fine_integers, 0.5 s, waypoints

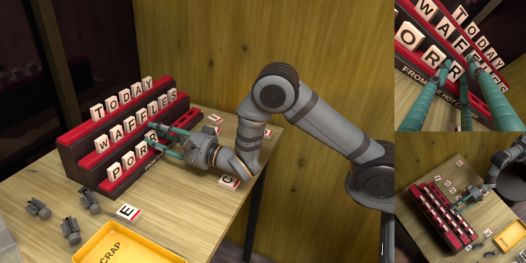R 799 73 80, 100 0 1, -1 -2 100, 43. Base. Camera 323 637 571, 41 -72 -55, -87 -50 0
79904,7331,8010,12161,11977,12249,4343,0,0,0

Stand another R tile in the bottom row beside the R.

79188,7305,7357,12216,12022,12228,4140,-47,0,0
